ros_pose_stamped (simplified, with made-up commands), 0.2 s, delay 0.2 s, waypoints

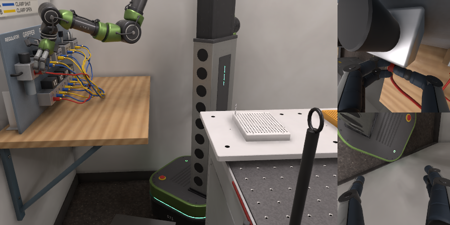R 5 -216 624, 37 16 -92, 78 48 40, 126, tips 0 -75 146, 12 74 147, -12 74 147. L 212 786 1072, -21 51 -83, 68 -53 -50, 2, tips 0 7 127, 12 -14 132, -12 -10 129. Base. Camera -885 1323 1346, 59 -72 -37, -77 -63 -1
right_pose: {position: {x: 0.0055, y: -0.2164, z: 0.6240}, orientation: {x: 0.483, y: 0.851, z: 0.164, w: 0.123}}
right_gripper: {position: 0.1261}
right_thumb: {thumb_x: 0.0000, thumb_y: -0.0749, thumb_z: 0.1456}
right_index: {index_x: 0.0115, index_y: 0.0737, index_z: 0.1467}
right_middle: {middle_x: -0.0115, middle_y: 0.0737, middle_z: 0.1467}
left_pose: {position: {x: 0.2119, y: 0.7864, z: 1.0720}, orientation: {x: -0.875, y: -0.389, z: -0.006, w: 0.288}}
left_gripper: {position: 0.0021}
left_thumb: {thumb_x: 0.0000, thumb_y: 0.0075, thumb_z: 0.1269}
left_index: {index_x: 0.0115, index_y: -0.0138, index_z: 0.1323}
left_middle: {middle_x: -0.0115, middle_y: -0.0096, middle_z: 0.1292}
base: {forward: 0.0000, left: 0.0000, turn_left: 0.000}

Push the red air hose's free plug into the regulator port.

right_pose: {position: {x: 0.0053, y: -0.2164, z: 0.6240}, orientation: {x: 0.485, y: 0.849, z: 0.167, w: 0.127}}
right_thumb: {thumb_x: 0.0000, thumb_y: -0.0748, thumb_z: 0.1456}
right_index: {index_x: 0.0115, index_y: 0.0736, index_z: 0.1468}
right_middle: {middle_x: -0.0115, middle_y: 0.0736, middle_z: 0.1468}
left_pose: {position: {x: 0.2113, y: 0.7860, z: 1.0722}, orientation: {x: -0.875, y: -0.390, z: -0.006, w: 0.287}}
left_gripper: {position: 0.0169}
left_thumb: {thumb_x: 0.0000, thumb_y: 0.0186, thumb_z: 0.1295}
left_index: {index_x: 0.0115, index_y: -0.0167, index_z: 0.1303}
left_middle: {middle_x: -0.0115, middle_y: -0.0172, middle_z: 0.1305}
base: {forward: 0.0001, left: 0.0000, turn_left: 0.000}
